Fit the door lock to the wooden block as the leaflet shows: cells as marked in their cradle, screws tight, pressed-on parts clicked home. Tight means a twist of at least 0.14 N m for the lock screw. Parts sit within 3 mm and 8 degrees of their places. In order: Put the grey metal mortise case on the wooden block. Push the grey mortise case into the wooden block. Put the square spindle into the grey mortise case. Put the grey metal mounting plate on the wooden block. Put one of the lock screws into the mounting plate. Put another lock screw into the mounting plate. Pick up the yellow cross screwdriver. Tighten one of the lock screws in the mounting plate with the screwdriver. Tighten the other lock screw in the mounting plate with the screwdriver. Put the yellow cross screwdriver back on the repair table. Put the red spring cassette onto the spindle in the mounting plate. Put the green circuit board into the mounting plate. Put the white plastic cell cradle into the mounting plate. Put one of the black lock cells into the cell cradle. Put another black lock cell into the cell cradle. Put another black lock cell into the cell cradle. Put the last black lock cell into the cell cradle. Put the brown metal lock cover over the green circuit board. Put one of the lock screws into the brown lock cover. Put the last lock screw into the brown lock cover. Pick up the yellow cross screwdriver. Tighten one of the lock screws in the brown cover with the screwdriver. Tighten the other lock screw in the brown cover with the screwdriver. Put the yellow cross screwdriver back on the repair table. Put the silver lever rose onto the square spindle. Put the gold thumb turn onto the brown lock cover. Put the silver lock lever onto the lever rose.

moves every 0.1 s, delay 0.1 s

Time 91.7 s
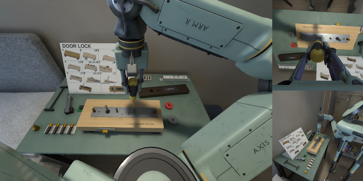C548 R498568318500600500402500519031e577531282 E522548

R500500500501556499500e500498499
R500500500500557499500e499499502
R500500500500557499500e500502504
R500500500500558499500e499500502
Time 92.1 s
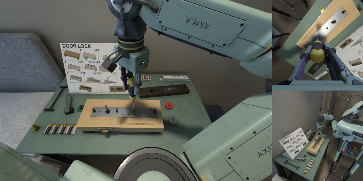C548 R498568318500600500450500586031e577531283 E522548

R500500500500557499500e499500501
R500500500500558499500e499498499
R500500500500556499500e499499501
R500500500500557499500e499498500
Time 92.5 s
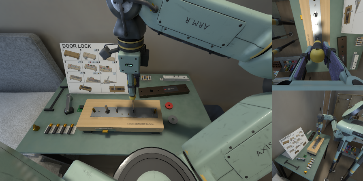C548 R498568318500600499532501595031e577531283 E522548

R500500500500558499500e498499502
R500500501500557499500e498498500
R500500501500557499500e498499502
R500500501500558499500e499498500
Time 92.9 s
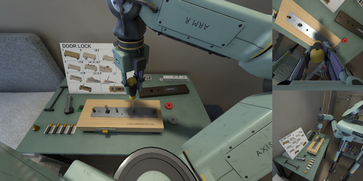C548 R497568318500600499593500537031e577531283 E522548

R500500500500557499500e499500501
R500500500500558499500e500499499
R501500501500557500500e500501501
R501500501500557500500e500499499
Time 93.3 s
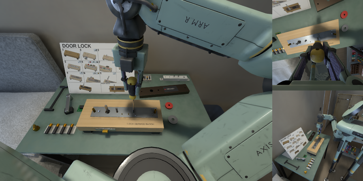C548 R498568318500600500583500445031e577531283 E522548

R500500500500552499500e500499499
R500500500500533499500e500500501
R500500500500513500500
hold
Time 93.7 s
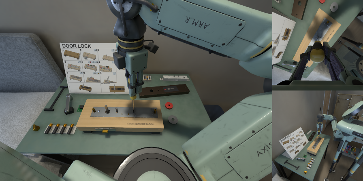C548 R498568318500600500547500412031e577531283 E522548

hold
R500498500
R500496500500496500500
R500495500500476500500
